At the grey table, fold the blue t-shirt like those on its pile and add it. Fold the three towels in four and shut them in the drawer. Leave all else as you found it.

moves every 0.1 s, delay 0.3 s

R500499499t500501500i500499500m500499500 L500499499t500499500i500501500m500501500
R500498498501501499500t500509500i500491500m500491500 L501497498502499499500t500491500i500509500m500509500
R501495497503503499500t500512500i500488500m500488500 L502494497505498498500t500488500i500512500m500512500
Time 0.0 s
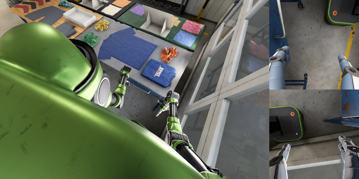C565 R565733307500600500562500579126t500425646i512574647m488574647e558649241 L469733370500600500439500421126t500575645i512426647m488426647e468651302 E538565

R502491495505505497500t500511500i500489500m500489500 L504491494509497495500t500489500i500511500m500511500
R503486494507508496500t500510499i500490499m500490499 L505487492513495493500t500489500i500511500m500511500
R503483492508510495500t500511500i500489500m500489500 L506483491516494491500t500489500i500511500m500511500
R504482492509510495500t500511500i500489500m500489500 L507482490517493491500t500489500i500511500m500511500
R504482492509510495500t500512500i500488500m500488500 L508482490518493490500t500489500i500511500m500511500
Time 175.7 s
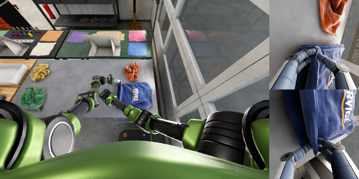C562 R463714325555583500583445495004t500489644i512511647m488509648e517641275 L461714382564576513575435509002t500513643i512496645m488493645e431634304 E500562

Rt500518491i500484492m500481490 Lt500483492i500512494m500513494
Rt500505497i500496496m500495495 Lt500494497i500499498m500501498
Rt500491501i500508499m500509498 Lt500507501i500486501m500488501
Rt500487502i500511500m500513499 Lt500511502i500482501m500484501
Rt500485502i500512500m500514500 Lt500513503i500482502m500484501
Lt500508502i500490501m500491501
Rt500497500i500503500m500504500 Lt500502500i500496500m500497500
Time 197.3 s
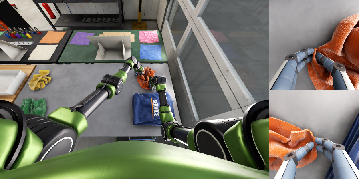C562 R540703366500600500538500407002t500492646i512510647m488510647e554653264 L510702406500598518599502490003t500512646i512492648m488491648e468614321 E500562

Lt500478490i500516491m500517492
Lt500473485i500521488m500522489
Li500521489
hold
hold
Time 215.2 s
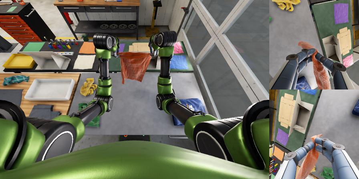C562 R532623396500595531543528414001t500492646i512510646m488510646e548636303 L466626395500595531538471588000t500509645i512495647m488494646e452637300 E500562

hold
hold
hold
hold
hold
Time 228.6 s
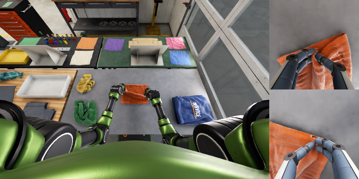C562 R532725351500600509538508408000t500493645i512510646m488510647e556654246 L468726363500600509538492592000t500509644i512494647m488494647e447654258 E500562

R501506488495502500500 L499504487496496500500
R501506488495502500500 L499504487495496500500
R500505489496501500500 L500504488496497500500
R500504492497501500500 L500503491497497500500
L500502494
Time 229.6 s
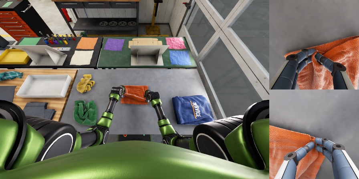C562 R532729345500600500534500406000t500493645i512510646m488510647e556654246 L468729356500600500531500595000t500509644i512494647m488494647e447654257 E500562

hold
R501500499
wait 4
R500501498 L500500499
L500501499
hold
hold
hold
R501501499
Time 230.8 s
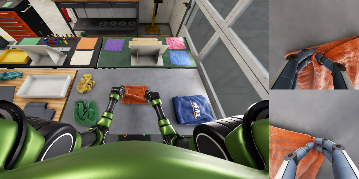C562 R532729344500600500534500406000t500493645i512510646m488510647e556654245 L468729356500600500531500595000t500509644i512494647m488494647e447654257 E500562

hold
hold
hold
hold
Rt500525485i500481491m500480490 Lt500478488i500519490m500519490
R500500498t500514491i500489494m500488494 L499500498t500491494i500506495m500506495
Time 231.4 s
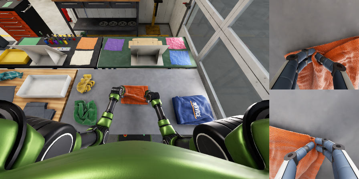C562 R533729344500600500534500406000t500493645i512510646m488510647e556654245 L468729356500600500531500595000t500509644i512494647m488494647e447654257 E500562

R501500497t500495498i500504499m500503498 L499500497t500514500i500483500m500483500
R501500496t500483500i500513500m500513500 L499500496t500529501i500474500m500474500
R502499495t500482501i500515501m500515500 L499499496t500531502i500473501m500473501
R501499496t500483501i500513501m500513501 L499499495i500477500m500477500
R501499496t500493500i500506500m500505500 L499499495t500509500i500488500m500488500
R501499496t500499500i500501500 L498500495t500502500
R501499496 L498500496
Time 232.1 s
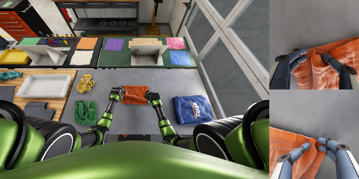C562 R533730343500600500534500406030t500476645i512523647m488523646e556654244 L468729355500600500531500595053t500538645i512468647m488468647e446654256 E500562

R501500495t500502500i500498500m500498500 L499500496
R502501495t500506499i500495499m500495499 L499500495
R502502495t500508498i500493499m500493499 L499500495
R502502496t500506499i500495499m500495499 L499500495
Rt500502500 L499500496
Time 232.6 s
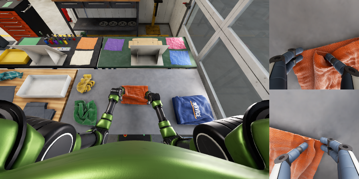C562 R534730342500600500534500406030t500476645i512523646m488523646e556654243 L467729353500600500531500595060t500540645i512462647m488462647e446654254 E500562

R500502498t500494502i500505501m500505501 L499501496
Rt500492502 L499501496
R500502499t500492502 L499500495
Rt500494501 L498500495
Rt500495501 L498500495
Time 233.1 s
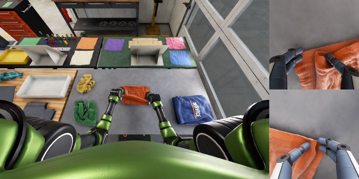C562 R534731341500600500534500406027t500478645i512521646m488521646e557654242 L467730352500600500531500595060t500540645i512462647m488462647e446654253 E500562

L499501495
L499501496
L499501496t500499500
L499501496
hold
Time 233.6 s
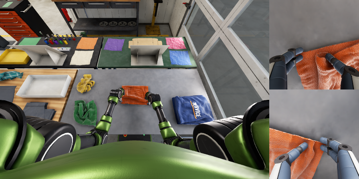C562 R534731341500600500534500406032t500474646i512523647m488523646e557654242 L466730350500600500531500595060t500540645i512462647m488462647e445654251 E500562

hold
hold
L500496499t500495500i500505500m500505500
R499500499t500498500 L500492499t500488500i500512500m500512500
L500487499500501500500t500488500i500512500m500512500
R499499499 L500483499t500489500i500511500m500511500
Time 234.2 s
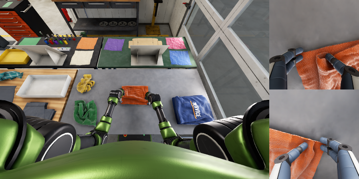C562 R534731341500600500534500406032t500474646i512523647m488523646e557654242 L466730350500600500531500595060t500540645i512462647m488462647e445654250 E500562

R500499500t500499501 L500480499t500490498i500508498m500508498
R500498500 L501480498500501500500t500497500i500503500m500503500
R499498502 L502483495t500494499i500505499m500505499
R498499504 L505486491500502500500t500489497i500510498m500510498
R498499506t500500501 L507492487t500501500i500499500m500500501
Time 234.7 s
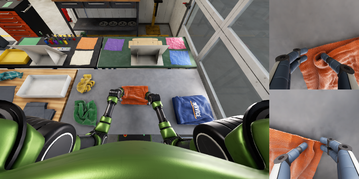C562 R534730341500600500534500406033t500474646i512523647m488523646e557654242 L466724349500600500531500595030t500524645i512477646m488477646e445654249 E500562

R498500507t500501500 L509496484t500504501i500497501m500497501
R498500508 L509499482500501500500
R497500509 L509501482
R497499509 L507506486
R497499509 L505512490
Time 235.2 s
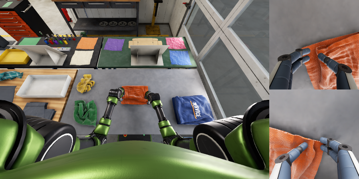C562 R533730343500600500534500406032t500474646i512523647m488524647e556654245 L468720345500600500533500594026t500522645i512479646m488479647e444654244 E500562

R497500509t500499499 L503517494
R497500509 L502518496500501500500
R497500508 L502516497
R498499505 L501512498
R499499503 L501507498
